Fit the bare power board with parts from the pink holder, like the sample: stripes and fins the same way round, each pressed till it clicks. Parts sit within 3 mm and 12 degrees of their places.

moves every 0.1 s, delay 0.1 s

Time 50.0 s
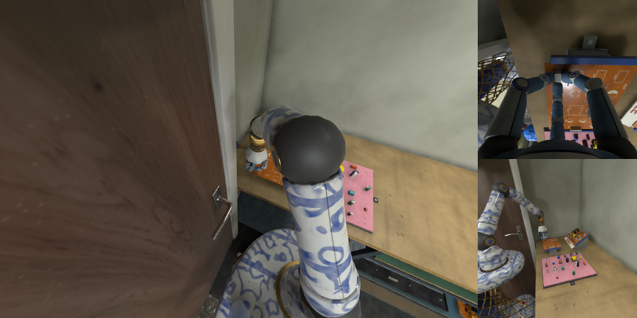C554 R521654351499600502581499559011t500486647i512509647m491506646e528542284

Rt500496500i504502500m495503501
Ri503500500
Rm496502501
Ri500499500
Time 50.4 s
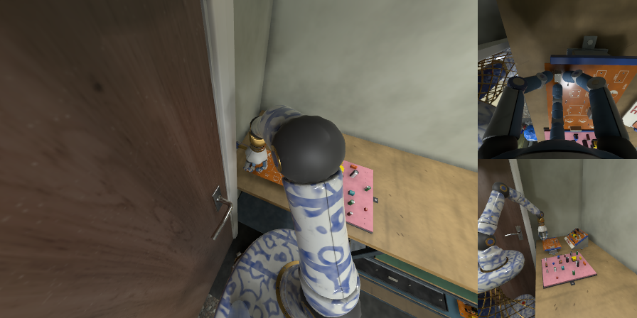C554 R521654351499600502581499559018t500483647i515509647m487508647e528542284

R500497500
R500491500
R502489503499500500500
R506491509498500499500
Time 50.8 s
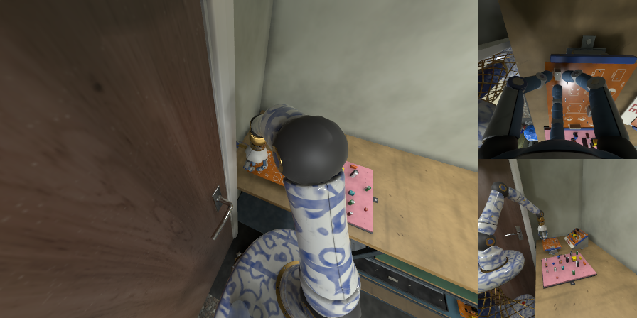C554 R521652351499600502581499559019t500482647i515509647m485509647e529541284

R508496512498500499500
R505500508
R502504502
R500508500
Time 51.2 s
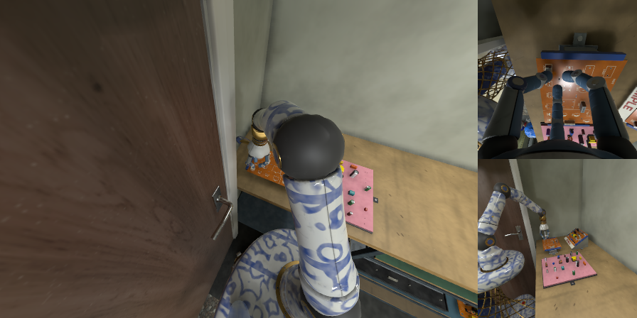C554 R523651355500600500581500559019t500482647i515509647m485509647e529543286

R500510500
R500510500t500499500
R501510501
Rt500497502
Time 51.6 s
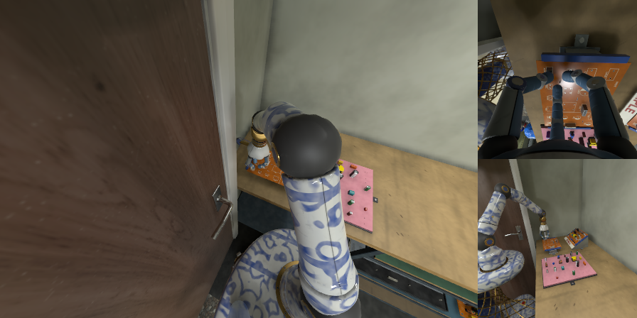C554 R523653355499600500581501559018t500485645i515509647m485509647e529543288

R502509501t500496503
Rt500496503
Rt500495504
hold
Rt500494504
R502506501t500496503
R502501501
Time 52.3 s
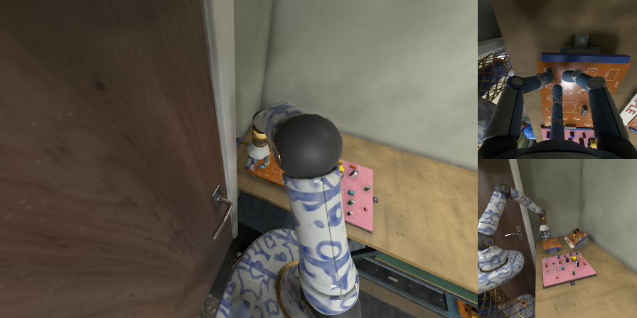C554 R523652355499600500581501559018t500484645i515509647m485509647e529543288

R506496499500499499500
R513492495500497499500
R525490489501494499500
R539492482500489499500t500501499
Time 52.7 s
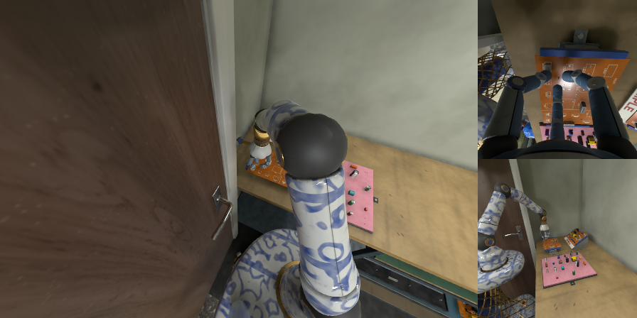C554 R526650354499600500580501561020t500481648i515509647m485509647e531542286

R550496478500484500500t500502499
R556498476500480500500
R558499475500477500500
R559499474499474500500
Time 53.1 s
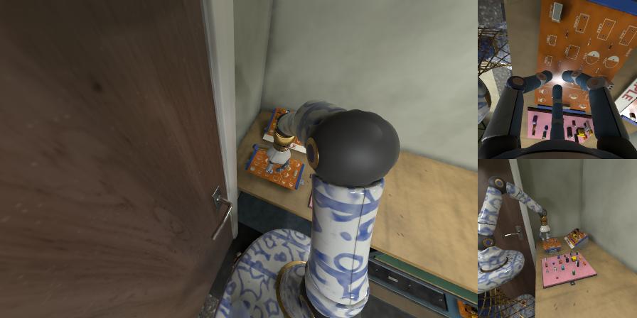C554 R548648344500600501562500579019t500482647i515509647m485509647e544535279

R560500475499473500500
R560500475500472500500
R559500475500471500500
R559500474500471499500
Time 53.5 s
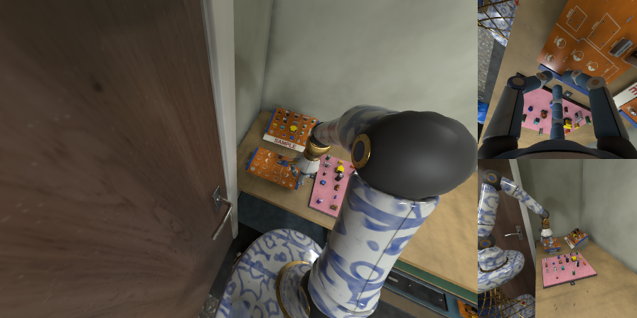C554 R574648334499600501527499596019t500482647i515509647m485509647e555532274

R559500475500471499500
R559499475500471500500
R560500475499472500500
R560501475499473499500
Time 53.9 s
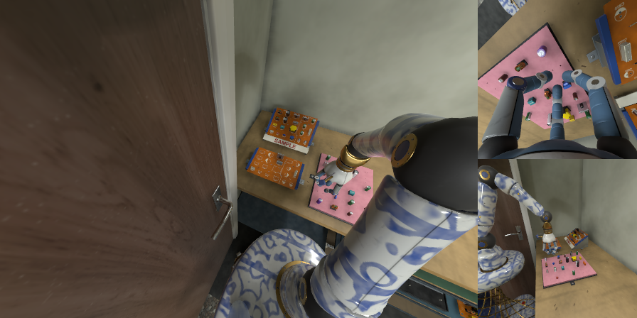C554 R596648325499600501490499600019t500482647i515509647m485509647e563532272

R559502476500475499500
R559504476500477500500
R553507478500481500500
R543511482500486499500
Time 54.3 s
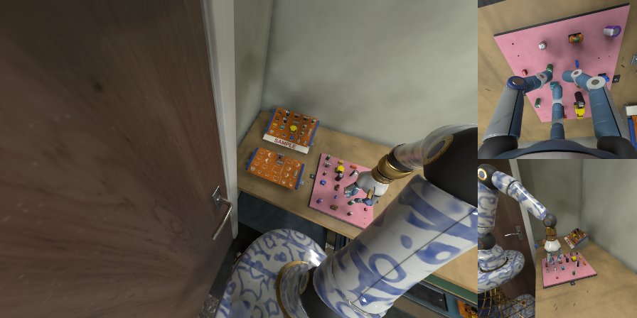C554 R624649313499600500453500588019t500482647i515509647m485509647e577536272

R530512487500491499500
R516511493500495499500
R506508498e504504505
R501504500e499502504
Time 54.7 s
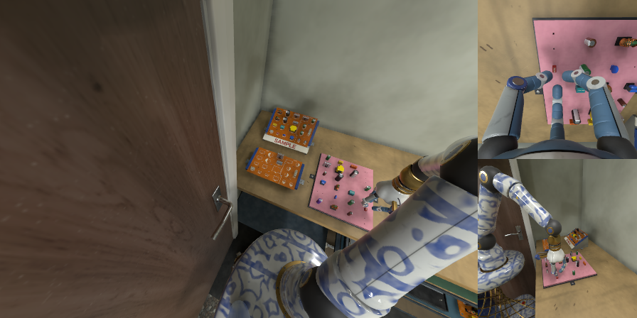C554 R635654308499600500443500582019t500482647i515509647m485509647e583538273

R500501500e499500502
Re499500500
hold
hold
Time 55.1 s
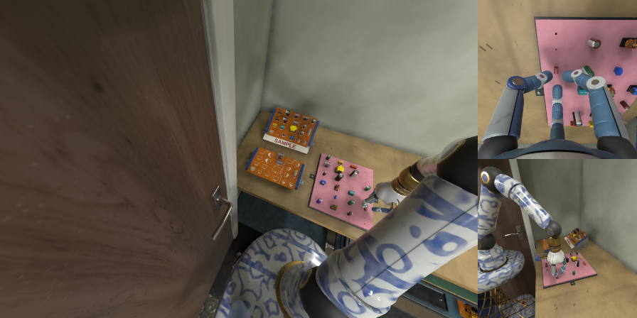C554 R635655308500600500442500582019t500482647i515509647m485509647e583539274

hold
R501505499
R502510499
R501514499
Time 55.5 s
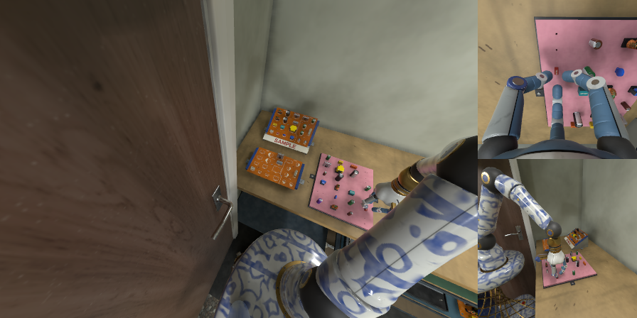C554 R636657308500600500443500582019t500482647i515509647m485509647e584539275

R500514499
R500510500
R500505500
hold
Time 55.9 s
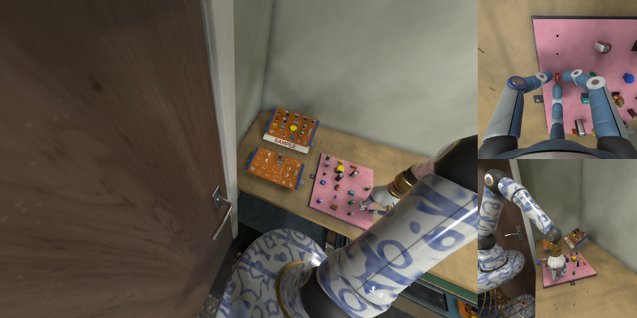C554 R636661308500600500443500582019t500482647i515509647m485509647e586541276

hold
R500500500
hold
Rt500504500i498499500m503498500
Rt500506500i496498500m505497500
Rt500506500i496497500
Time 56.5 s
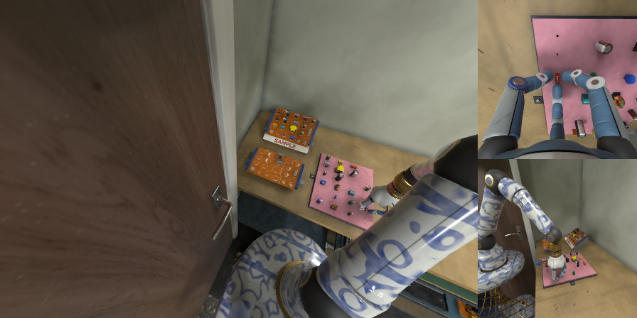C554 R636661308500600500443500582017t500484647i515508647m486508647e586541276

Rt500506500i495497500m505497500
Rt500506500i495497500m505497500
Rt500501499i500500499m505497499
Ri500500499m506497499
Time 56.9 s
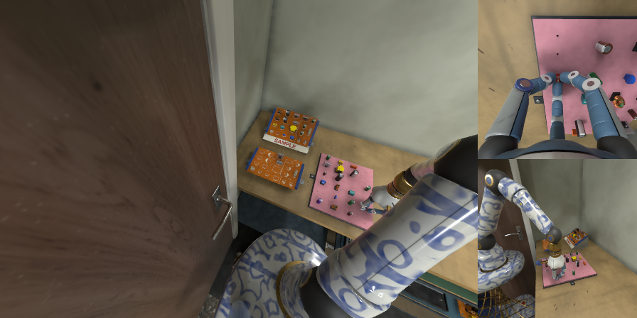C554 R636661308500600500443500582007t500489648i511507648m491505648e586541276

Rt500506497i494496497m505497497
Rt500510496i489493495m507495495
Rt500509497i490494496m505497496
R500499500
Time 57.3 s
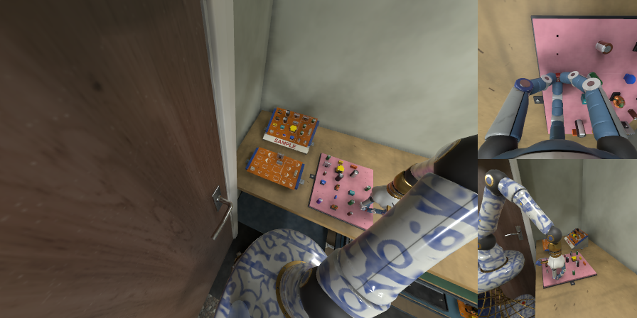C554 R636661308500600500443500582004t500490647i510507647m494504647e586541276

R500494500
R499489500500501500500i492493495
R493482503500502500500
R484478506500505500500i492492494m506496496
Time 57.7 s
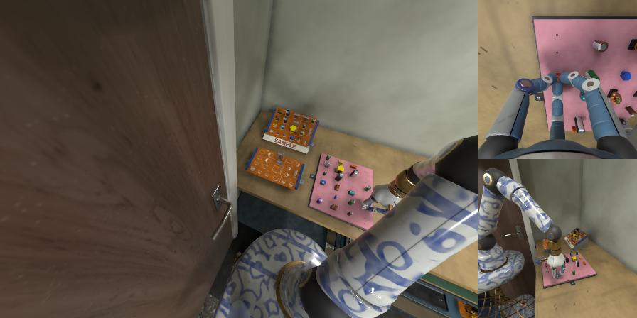C554 R635658308500600500443500582004t500491647i510507647m493505647e585540275

R469480511500510500500
R455485516500515500500i491492494
R446491521500520500500t500508496m507496496
R442495522500524501500t500509496i490491494m507495496
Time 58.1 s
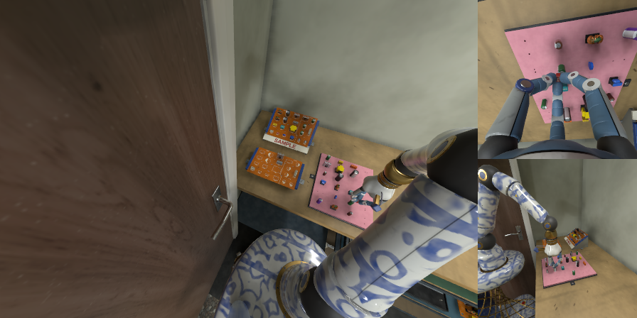C554 R618650315501600500462500592004t500491647i510507647m494504646e572534272

R440498522500526501500t500509495m508495495
R440499523500528501500
R440500523500529501500
R440499523501530501500e473498504
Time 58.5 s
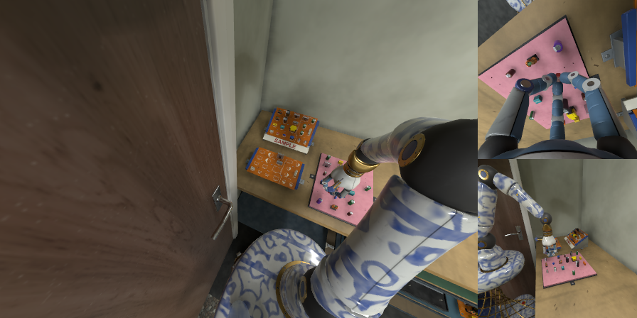C554 R595650323500600501495499600004t500491647i510507647m494504646e563532272

R440500522501531501500
R440500523500531501500
R441500523500530501500
R441500523500529501500
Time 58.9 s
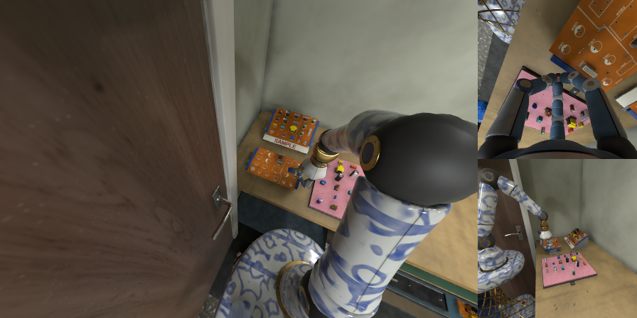C554 R567650334500600501543499590003t500491647i510507647m494504646e550532274

R440500523501528501500
R441500523501526500500
R443499522501523500500t501509496i490490494m507496496
R446499521501520501500
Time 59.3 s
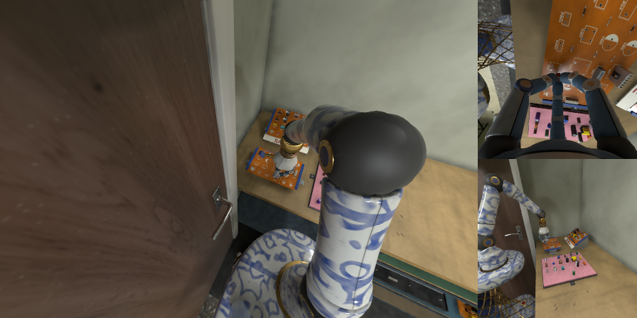C554 R542650343500600502573498569004t500491647i511507647m494504646e539535278

R456500517501514501500
R468501512500508501500
R484504507500504501500
R497507502
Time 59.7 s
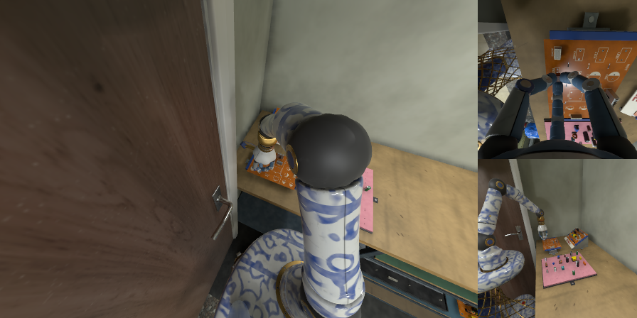C554 R527650348500600502582499558004t500491647i511506647m494504646e533538281

R503506499
R503503499t501509495i489490493m506496497
hold
hold
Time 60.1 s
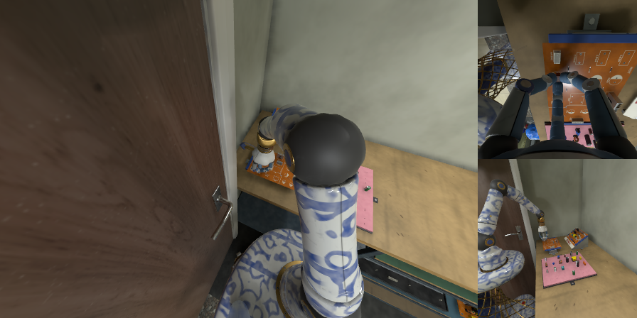C554 R528652348499600502582499557004t500491647i511506647m494504646e532539282

hold
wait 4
R500501498502501501500
R500501497503503502500
R501502497t501509496m505496497
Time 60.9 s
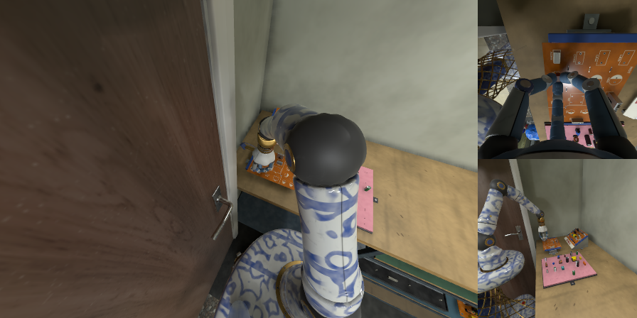C554 R528652348499600503582499557004t500491647i511506647m494504647e532539282

R501503499
R501503500
R500502500
hold
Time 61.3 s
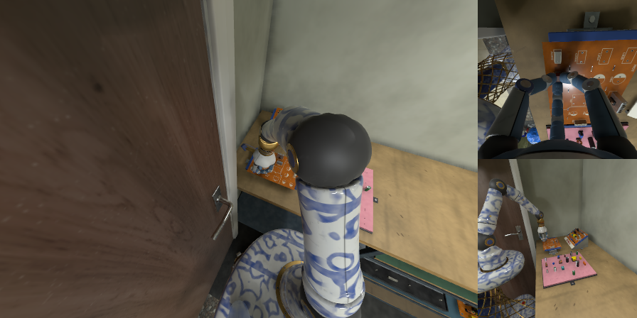C554 R528654347498600505583499555004t500491647i510506647m494504647e533538281

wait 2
Rt501505498i495494497m502498499
Rt500499500i499500500m501500500
Ri501500500m499500500
Rt500498500i501501500m499501500
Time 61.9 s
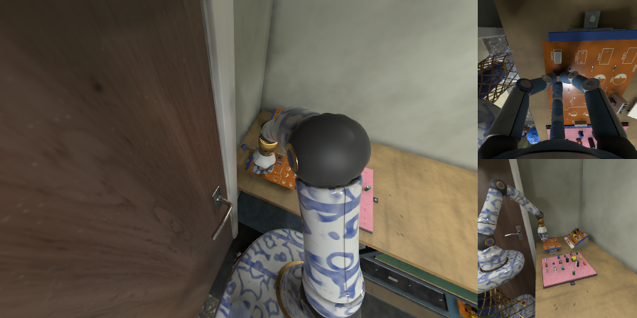C554 R528654347498600505583499555005t500490648i511507648m493504647e533538282

R500500500i502500499m498501499
Rt500497499i503501499m497501499
Rt500494499i506502499m494503499
Ri504502499m494503500
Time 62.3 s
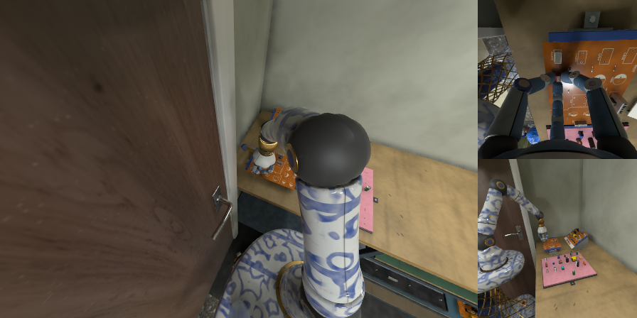C554 R528654347498600505583499555010t500487647i513508647m491506646e533538282

Rt500497500i501500500
Ri499499500
R500497500
R500493500
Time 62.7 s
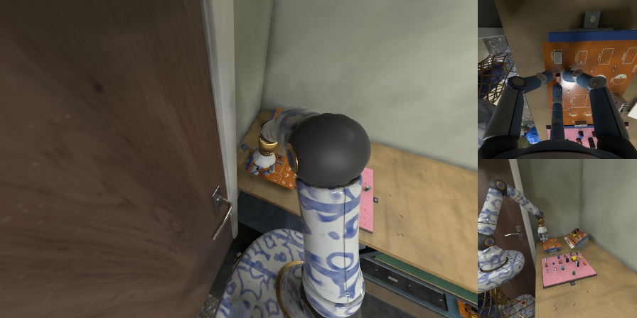C554 R528654347498600505583499555019t500483647i515509646m486508646e533538281

R502491501499500500500
R504492504498500499500
R506494507497500499500
R507497509497500498500
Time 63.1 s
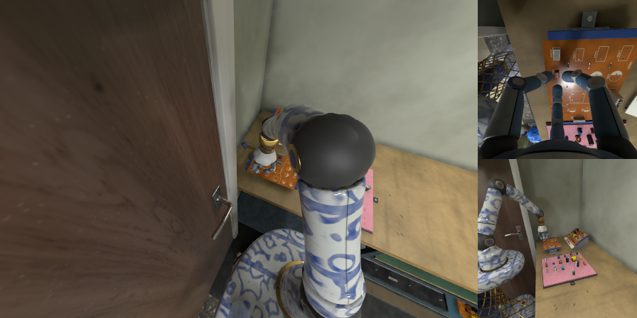C554 R529651348499600503583500555018t500483647i515509646m485508646e533538282

R506500507
R503503504499500499500
R501505501
R500508500
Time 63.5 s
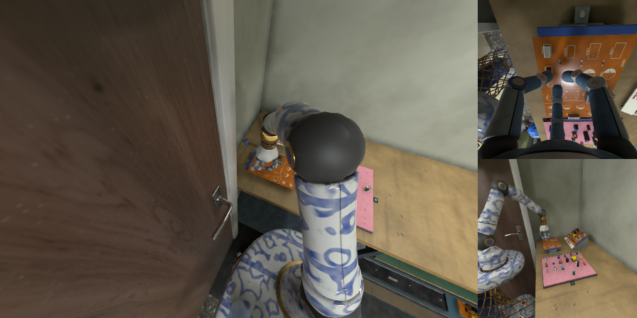C554 R531651351500600500583500555018t500483647i515509646m485508646e533540284

R500509499
R500511500
R501511500
hold
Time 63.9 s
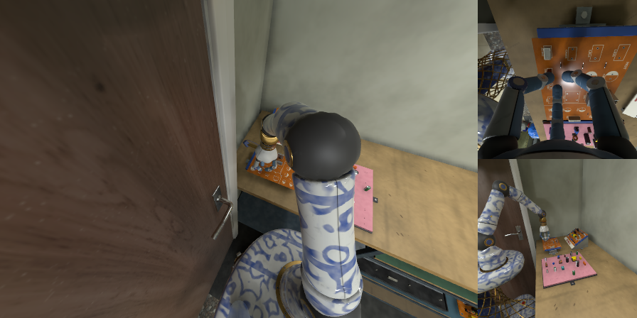C554 R531653351500600500583500555016t500487644i515509646m485508646e533541286

Rt500495503
R502509501t500494504
Rt500493504
Rt500492505
hold
R502506501t500485505i504502500m496503500
R502501501t500483505
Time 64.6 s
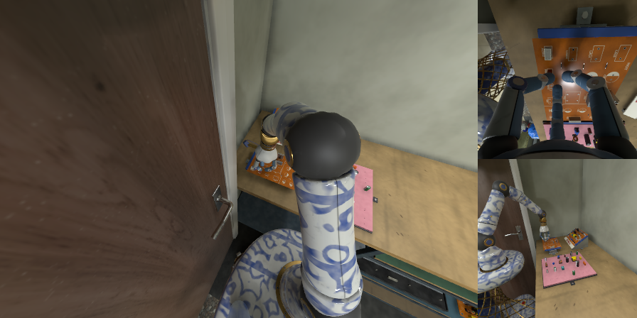C554 R531653351499600500583501555016t500486644i515509646m485508646e533541286

R506496499t500483505m496502500
R514492495t500485504
R530491490t500493501i501501500
R546493487500500500500t500505498e516491491
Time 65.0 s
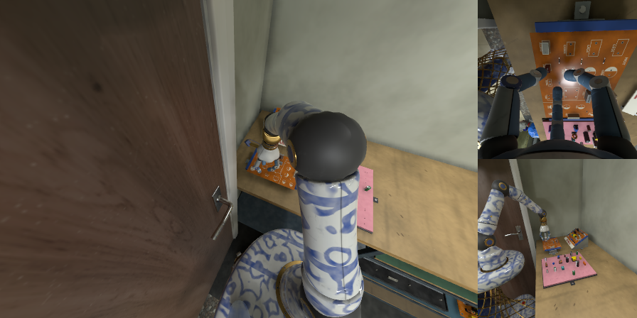C554 R534651350500600500583500555033t500470649i519510646m481511646e534539284

R556496484t500509497
R562498482t500508498
R565498481500499500500
R566499482
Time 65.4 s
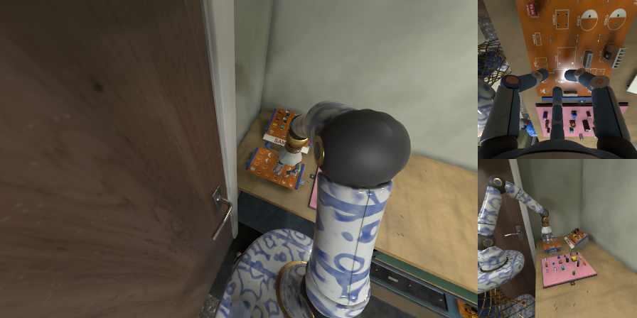C554 R556648344500600500583500555029t500476647i519511646m481511646e543536280

R565500482t500501500
R566501481
R566501481
R566500482500499500500
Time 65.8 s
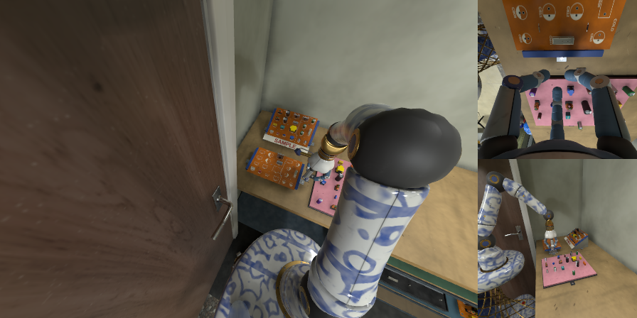C554 R587648335499600500583500556028t500478647i519511646m481511646e556535280

R566501482
R566503482
R559506484
R549509486
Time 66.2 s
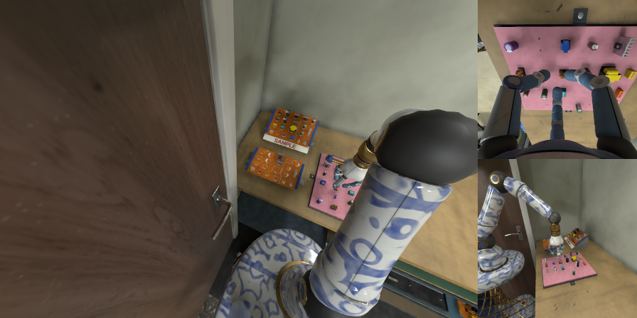C554 R615649328499600500582501557028t500478647i519511646m481511646e569539283

R535510490
R520510495
R508508498
R502504499
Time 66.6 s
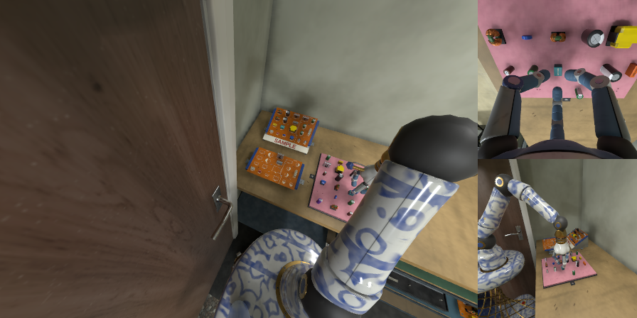C554 R628654324499600500582501557028t500478647i519511646m481511646e575542286

hold
hold
hold
hold
R500505500500499500500
